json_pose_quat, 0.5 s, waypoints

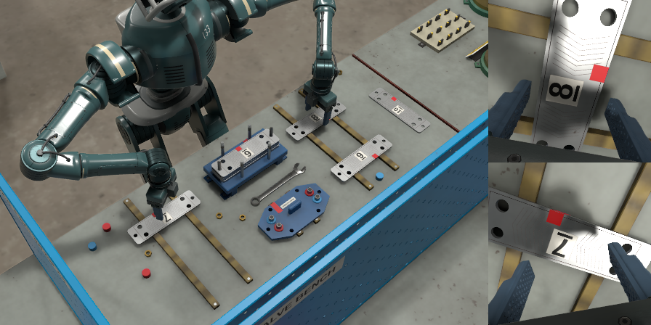R 302 -258 888, 0 0 -100, -54 84 0, 76. L 316 360 856, 0 0 -100, 100 -2 0, 76. Base. Camera 1197 -698 2364, -47 39 -80, 64 77 0
{"right": {"position": [0.302, -0.258, 0.888], "rotation": [0.001, 0.281, -0.960, 0.001], "gripper": 0.076}, "left": {"position": [0.316, 0.360, 0.856], "rotation": [0.001, -0.715, -0.700, 0.001], "gripper": 0.076}, "base": [0.000, 0.000, 0.000]}

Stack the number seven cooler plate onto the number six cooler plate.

{"right": {"position": [0.302, -0.268, 0.862], "rotation": [-0.001, -0.106, -0.994, -0.001]}}
